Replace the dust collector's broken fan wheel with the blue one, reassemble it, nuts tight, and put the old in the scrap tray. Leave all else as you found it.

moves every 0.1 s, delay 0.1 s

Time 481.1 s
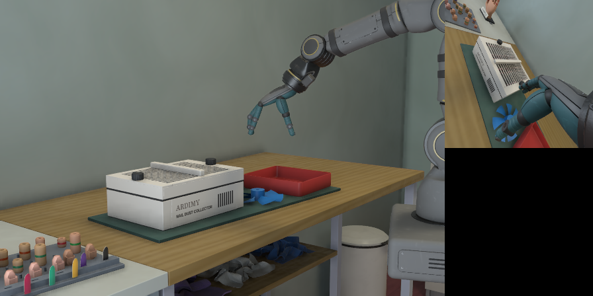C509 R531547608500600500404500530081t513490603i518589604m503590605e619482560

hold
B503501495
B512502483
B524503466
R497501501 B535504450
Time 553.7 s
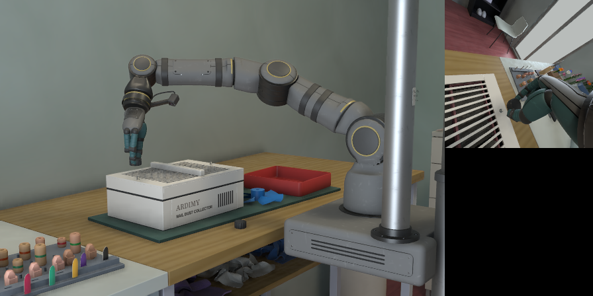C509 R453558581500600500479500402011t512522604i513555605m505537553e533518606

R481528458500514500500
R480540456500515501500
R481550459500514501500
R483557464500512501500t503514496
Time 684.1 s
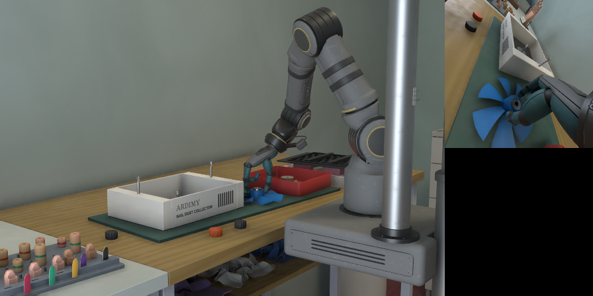C509 R524589635500600500402500480019t513517604i513562605m505536562e553490585

Rt501508499i501492498m500500498
Rt501514497i502486496m500500497
Rt501516496i502485496
Rt501517496i502485496m500500497
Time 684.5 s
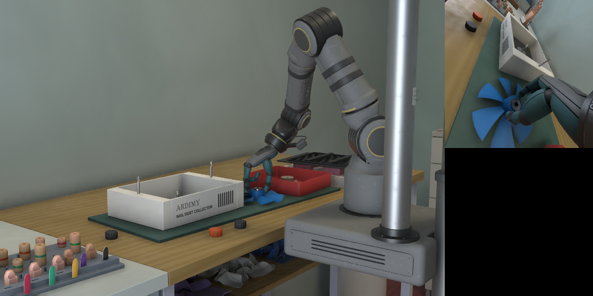C509 R524589635500600500402500480017t513518604i513559605m505536560e553490585

Rm500500497
R500499501
R500494501m500500497
R500487501
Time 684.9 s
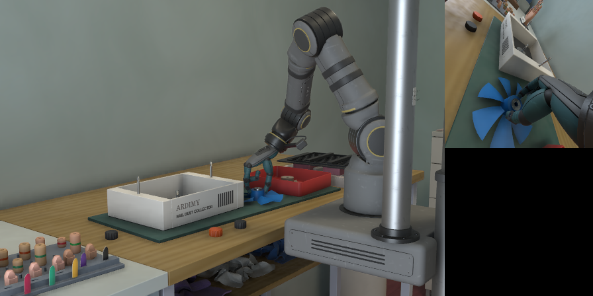C509 R524589635500600500402500480017t513518604i513559605m505536557e553490585

R500476500
R500466500i502485496m500500498
R500456500
R500450501
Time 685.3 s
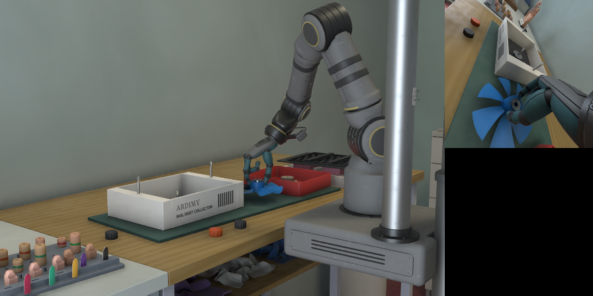C509 R524581635500600500402500480017t513518604i513559605m505537555e558488582

R496449498499499500500t502517496m500501499e538488486
R490452494499498500500e516495480
R477459485499496499500e496501474
R463466477500494500500e488504473
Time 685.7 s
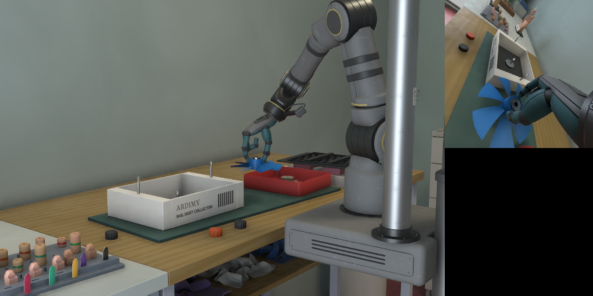C509 R523566634500600500402500479017t513519604i513559605m505537553e569484578

R451474469500492500500e488505478
R442482464500491500500e488505485
R437488461500490500500e486505490
R435491460500489500500e481507492
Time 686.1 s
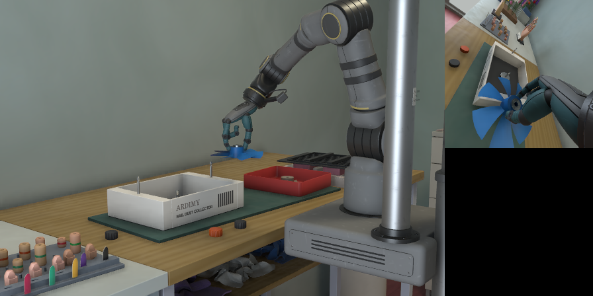C509 R508559625500600500404500471017t513519604i513559605m505537553e566485571

R435495459499489501500e474511491
R435500459499489501500
R439509462499490501500
R446520466499492501500e462523488
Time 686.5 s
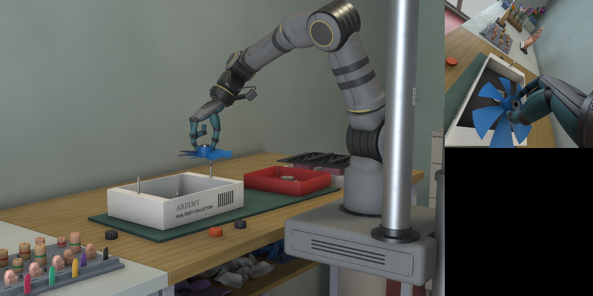C509 R488557613500600500408501460017t513519604i513559605m505537553e559488568

R459530475499494501500
R472538483500496500500
R485537491
R493531496
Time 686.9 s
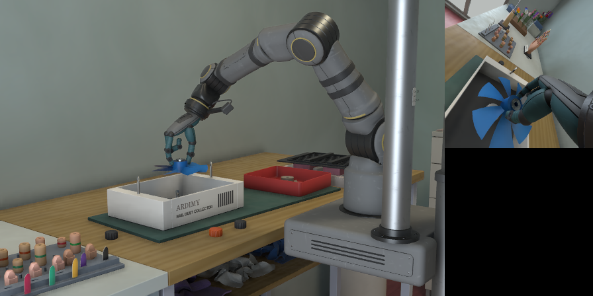C509 R475566605500600500411500454017t513519604i513559605m505537553e548494565

R498521499
hold
hold
hold
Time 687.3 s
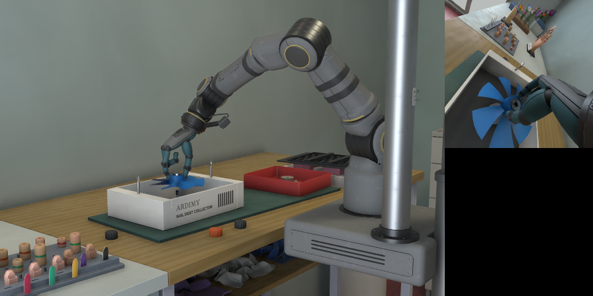C509 R474572605501600500411501454017t513519604i513559605m505537553e544497565

hold
R500500501
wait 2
R500500501
R500502501
R500504501
R500506502
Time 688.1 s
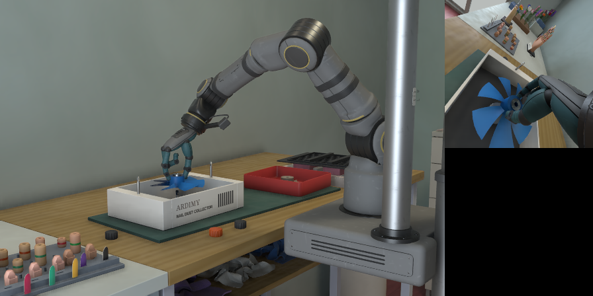C509 R474573605500600500411501454017t513519604i513559605m505537553e544497565

R501507502
R501508502
R501508501
R500508501
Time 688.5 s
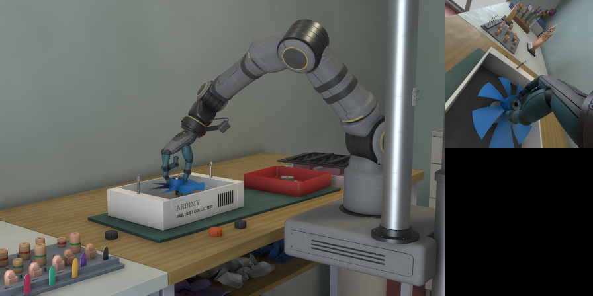C509 R474575605500600500411500454017t513519604i513559605m505537553e543498565

R500507501
R500505501
R501505501
R501505500
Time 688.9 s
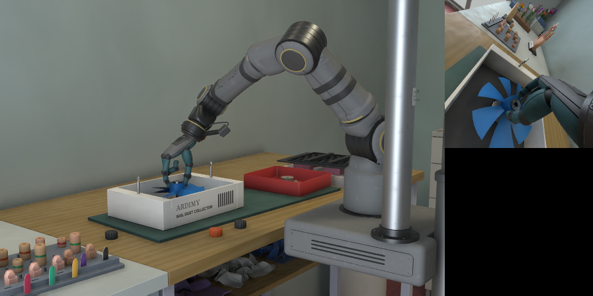C509 R474577605500600500411501454017t513519604i513559605m505537553e542499565

hold
R501502501
R500501502
hold
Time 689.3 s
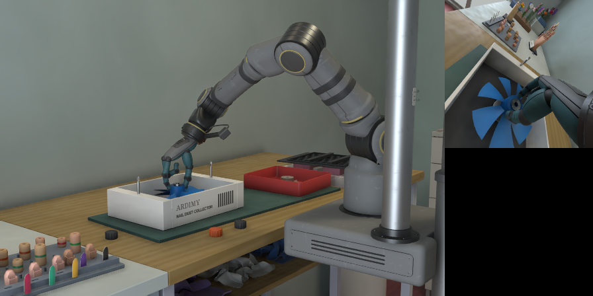C509 R474579605500600500411501454017t513519604i513559605m505537553e541499565

R499500501
R499500500
R500502500
R500504500
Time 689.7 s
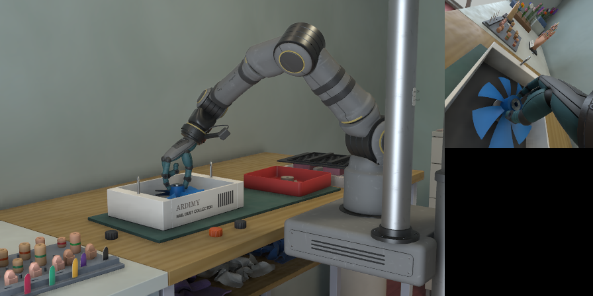C509 R474579605500600500411501454017t513519604i513559605m505537553e541500565

R500506500
R500507501
R500507501
R501507501
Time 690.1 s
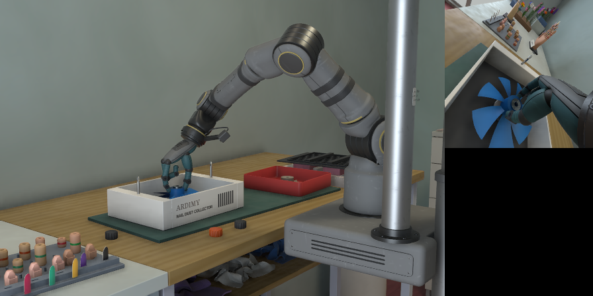C509 R474580605500600500411501454017t513519604i513559605m505537553e540500565

R501508501
R501508501
R501508501
R501507501
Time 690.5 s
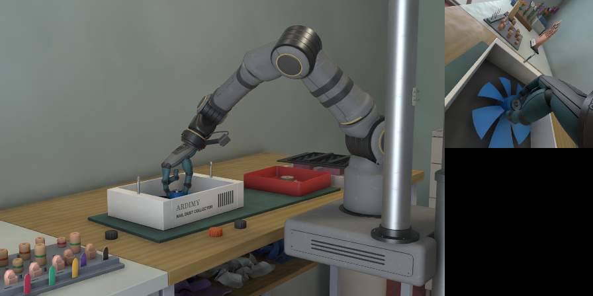C509 R474583605500600500411501454017t513519604i513559605m505537553e539501565

hold
hold
hold
Rt500515496i501487497
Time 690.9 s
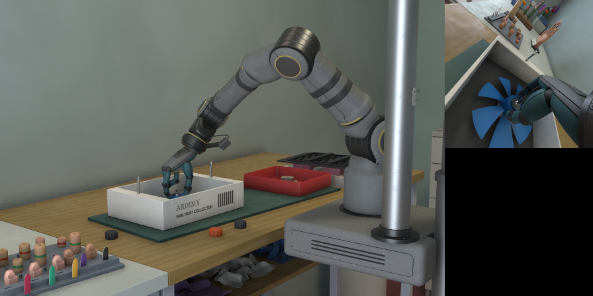C509 R474585605500600500411501454017t513519604i513559605m505537553e539502565

Rt500506499i501495499
Rt500499500i500501500
hold
Rt500498500i500501500
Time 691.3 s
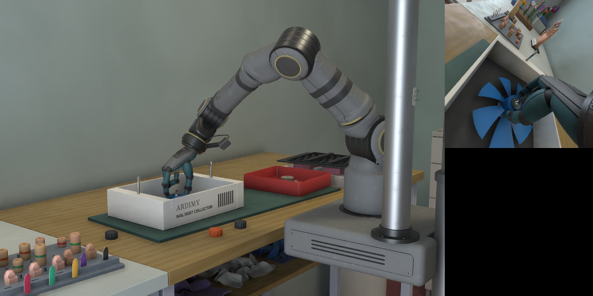C509 R474585605500600500411501454018t513518604i513561605m505537553e539502565

R500499501t500498500i500502500
R500494501t500495500i500504500
R500486501t500492500i500508500m500499504
R500473500t500494500i500506500m500499506
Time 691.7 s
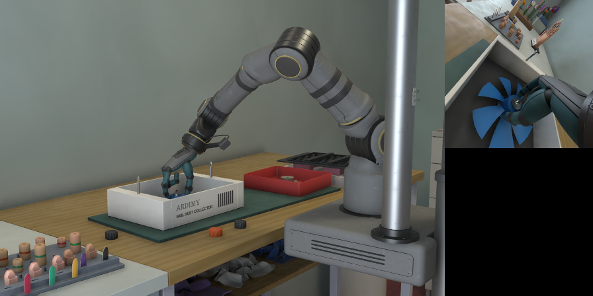C509 R474585605501600500411501454023t513515604i513563605m505537553e539502565

R501463500m500499506
R503458496499498500500m500500505
R507460490499496500500
R514470478500492500500m500500502
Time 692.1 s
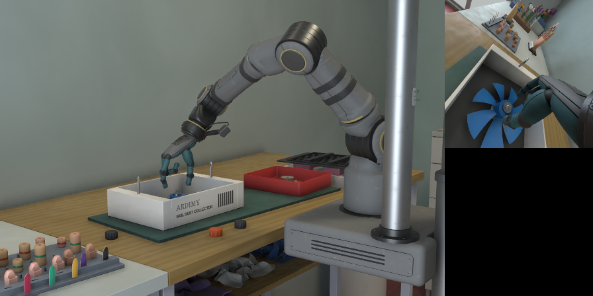C509 R474576605500600500411500454030t513510604i513569605m505536560e543498565

R521483465500488500500
R527496453500485500500m500500501
R532506445499482500500
R534512441499480500500
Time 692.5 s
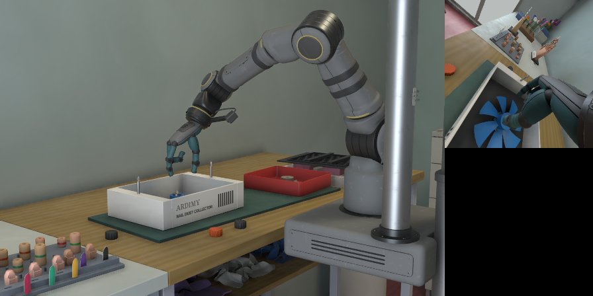C509 R479568596500600500417500445031t513509604i513569605m505536562e551493562

R536515439499480500500
R535519440500480500500e534485506
R534524443500481500500e526489506
R529531451500483499500e511496500
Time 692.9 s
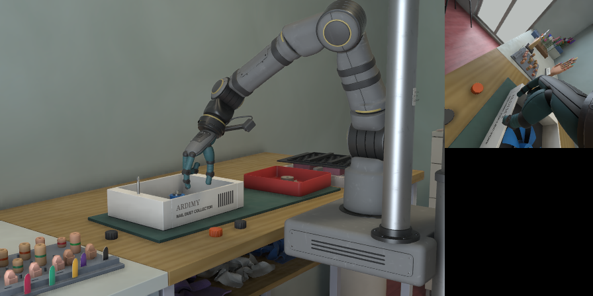C509 R489572578499600500429500429031t513509604i513569605m505536562e563487562

R523536462500487499500
R515535475500491499500
R509529487
R504519495499498500500
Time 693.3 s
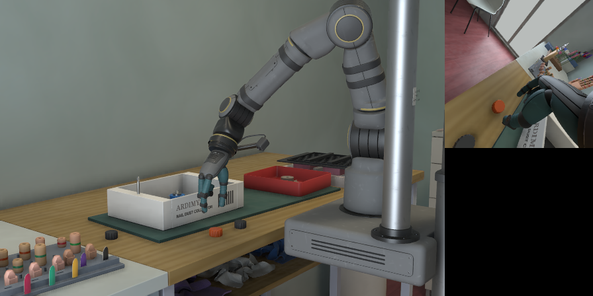C509 R497582564500600501441500419031t513509604i513569605m505536562e565487561

hold
hold
hold
hold
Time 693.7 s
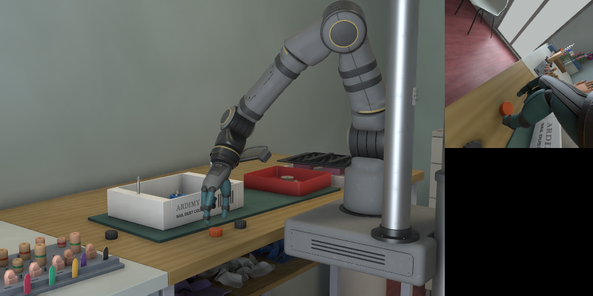C509 R498587563500600500443500418031t513509604i513569605m505536562e562489558

R500500501
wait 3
R500504501t500505500i500495500
R500509501
R500514502t500505500i500495500
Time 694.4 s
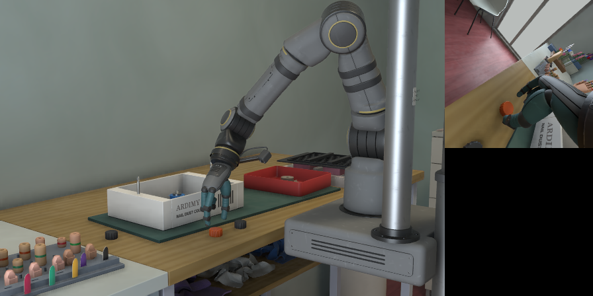C509 R497588563500600500443500418028t513511604i513567605m505536562e561489558

R499516502t500504500i500495500
R499515502t500504500i500495500
R499512501t500504500i500495500
R500507501t500504500i500495500
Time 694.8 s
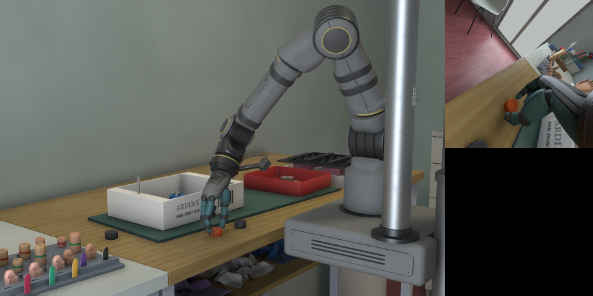C509 R497592563500600500443500418020t513516605i513561605m505536562e558491556

Rt500504500i500495500
Rt499504500i500495500
Rt499502500i500497500
Rt500504499i501496499
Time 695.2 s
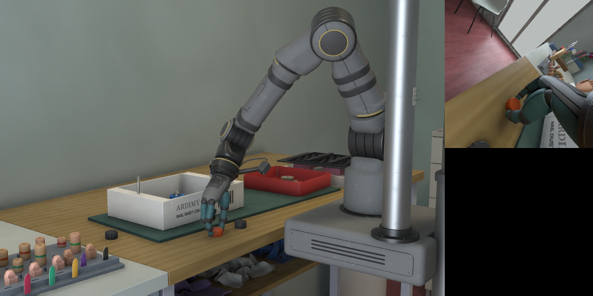C509 R497594563500600500443500418015t513519605i513557606m505536562e556492555

Rt501510497i501491497m500500498
Rt502514496i502487496m500500497
Rt501513497
Rt501513497i502487496m500500497
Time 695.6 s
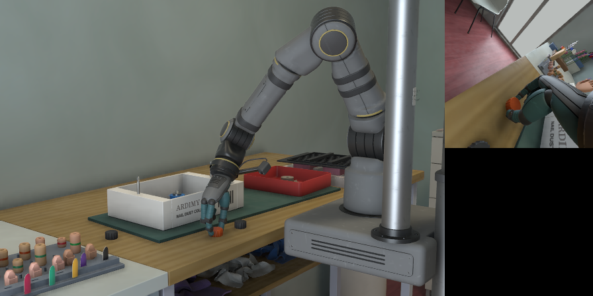C509 R497594563500600500443500418013t513521604i513556605m506536560e556492555

Rm500500497
hold
R500499501m500500497
hold
hold
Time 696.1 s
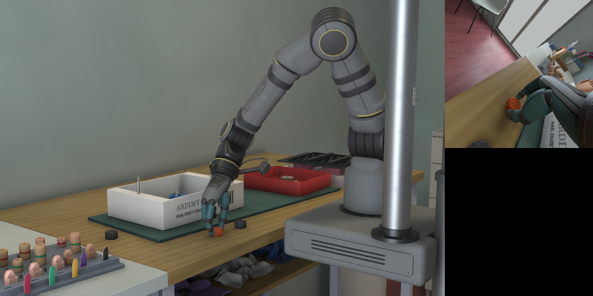C509 R497594563500600500443500418013t513521604i513555605m506536557e556492555

R500493501m500500498
R500485502
R498471505
R495460511500499500500m500501499
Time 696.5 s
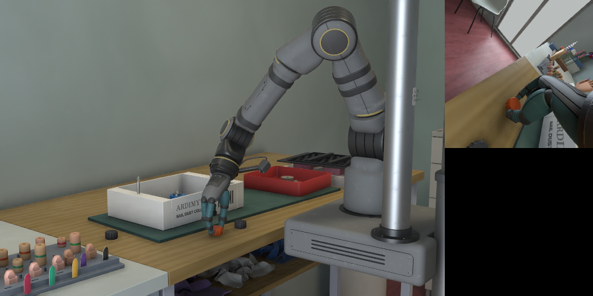C509 R497592563500600500443500418013t513521604i513555605m506536554e557491556

R488452523500498500500
R481451536500497500500
R473458549500496500500
R468468559500495500500
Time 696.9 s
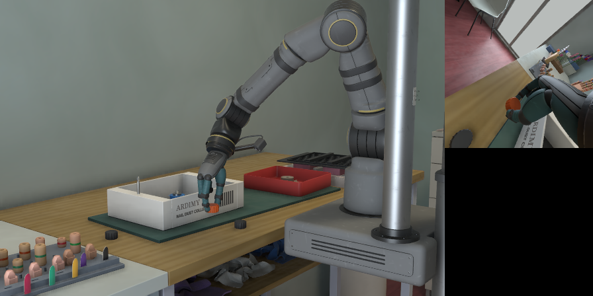C509 R494580568500600500444499417013t513521604i513555605m506537553e562488560

R465479565500494500500
R464489567500494500500
R465497565500494500500
R468502560500495500500
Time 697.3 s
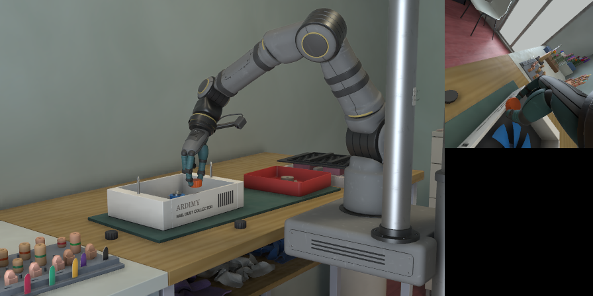C509 R484571586500600500449500414013t513521604i513555605m506537553e549494563

R475504549500496500500
R481503537500497500500
R489502523
hold
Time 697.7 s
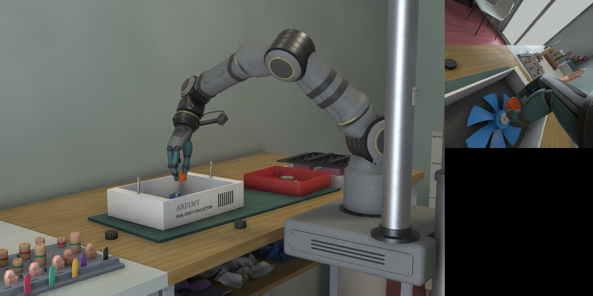C509 R476572602500600500453500412013t513521604i513555605m506537553e536503571

hold
hold
hold
hold
hold
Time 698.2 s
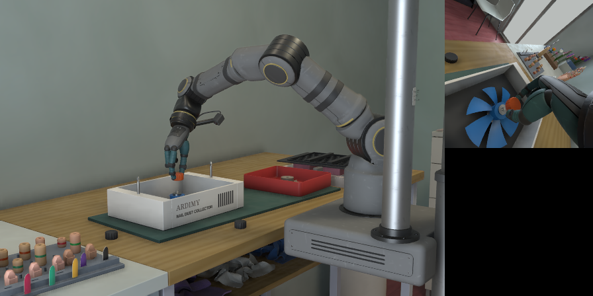C509 R474572605500600500454500411013t513521604i513555605m506537553e534505574

R500503501
R500507501
R499512501
R499514501
R500515501
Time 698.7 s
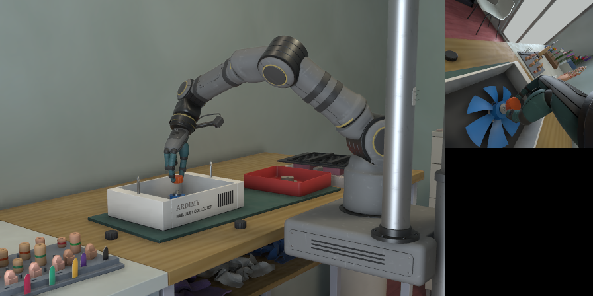C509 R474574605500600500454500411013t513521604i513555605m506537553e534506574

R500514501t502513497
R501511501
R500508500500501500500
R500505500500507500500
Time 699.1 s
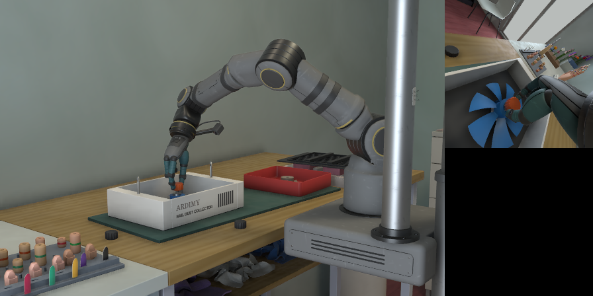C509 R474578605500600500454500411013t514521604i513555605m506537553e532508574

R500502500500515500500
R501500501500522500500
R501500501500526500500
R501500501500529500500
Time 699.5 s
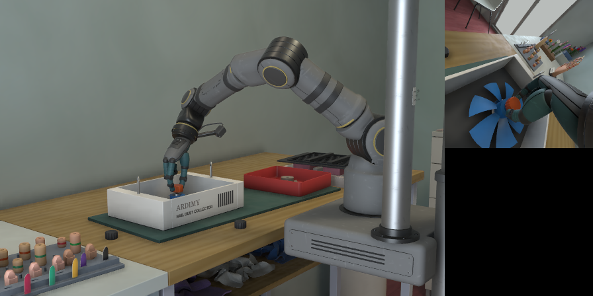C509 R474579605500600500441500419013t514521604i513556605m506537553e533506572

R501500501500532500500e517484485
R500500501500536500500
R500500501500540500500
R501500501500542500500
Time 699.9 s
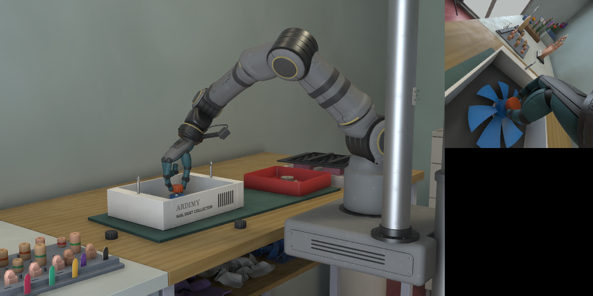C509 R474579605500600500418500443013t514521604i513556605m506537553e538502567

R501500501500543501500
R501500500500543501500
R500500500500543500500
R500500500500543500500
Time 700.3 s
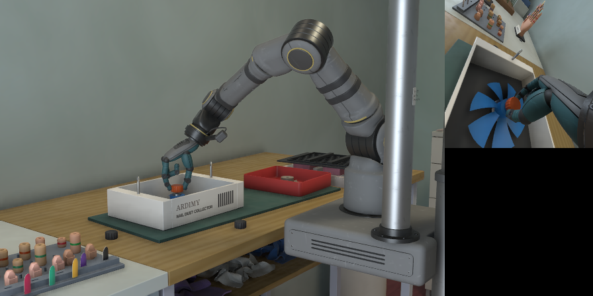C509 R474579605500600500401500484013t513521604i513555605m506537553e544498560

R500500501500543500500
R500500500500543500500
R500500500500543501500
R500500500500542501500
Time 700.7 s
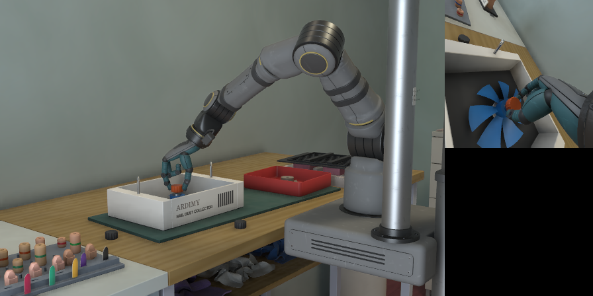C509 R474579605501600500404501529013t513521604i513556605m506537553e548499550

R500500500501542501500
R500499500501542500500
R500499500501543500500
R500498500500544500500
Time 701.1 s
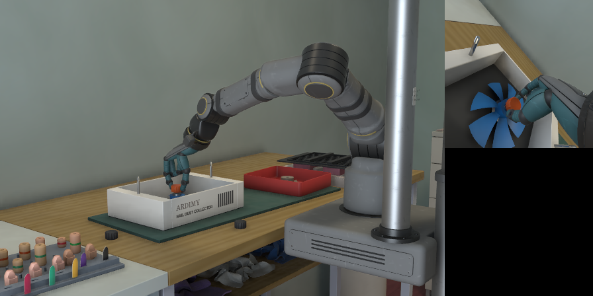C509 R474579605500600500426500567013t513521604i513556605m506537553e548510537

R500498500500542500500e490543482
R500497501500531499500e492524493
R500497501501519499500e496507500
Rt504512497
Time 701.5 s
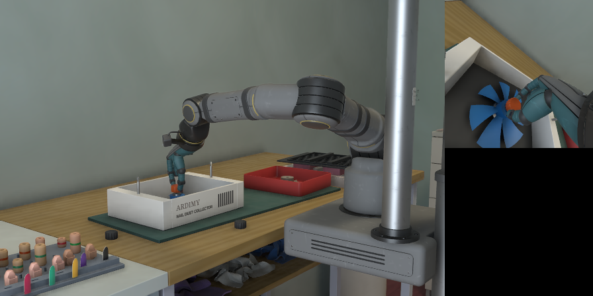C509 R474579605499600499458500591013t512521604i513556605m506537553e545524530

hold
hold
hold
hold
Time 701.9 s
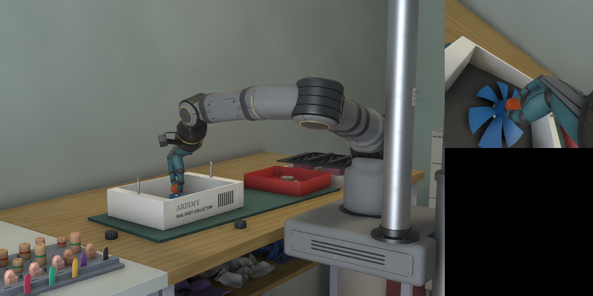C509 R474579605500600500462500593013t513521604i513556605m506537553e545524530

hold
hold
R500499501500500500500
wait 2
R500499501
Rt503508498i501492498
R500498500t500501500i500499500
R500498499t500499500i500501500
R501498497t500499500i500501500
R503499495t500498500i500501500
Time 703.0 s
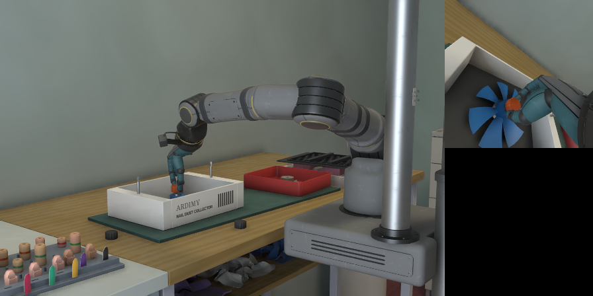C509 R474579605499600500462499593015t513520604i513557605m506537553e545524530

R504500492t500497500i500502500
R506501491499498499500t500493500i500506500m500499503
R508501493499494499500i500506499m500500505
R509501497499491499500t500495500i500503499m500500505
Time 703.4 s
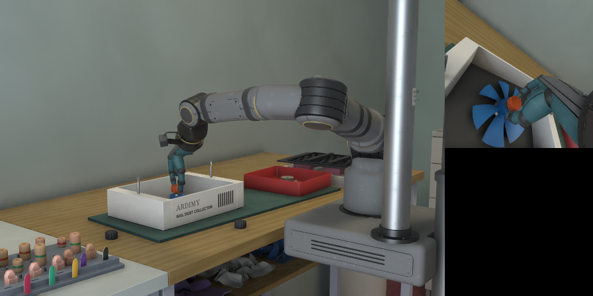C509 R475578603499600500462499592022t513517604i513565606m506537554e547524528

R510501499500488500500i500500499m500500505
R511501501500487500500m500500504
R511501501500486500500i500495500m500500503
R511501501500486500500i500494500m500500502
